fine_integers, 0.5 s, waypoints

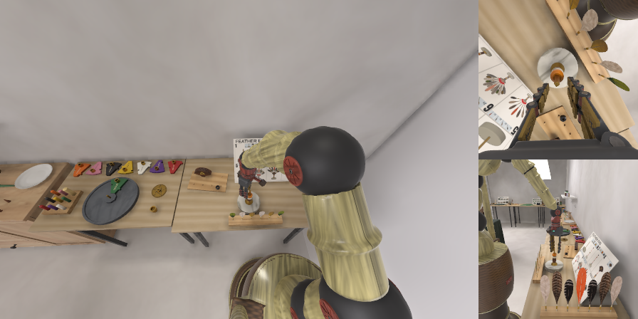R 453 237 145, 0 0 -100, -94 35 0, 42. Base. Camera 50 206 938, 61 11 -79, 17 -98 0
45327,23736,14467,-17939,25767,-8,4201,0,0,0

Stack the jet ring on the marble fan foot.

48397,34436,13581,-20801,23525,81,4203,1,2,-1
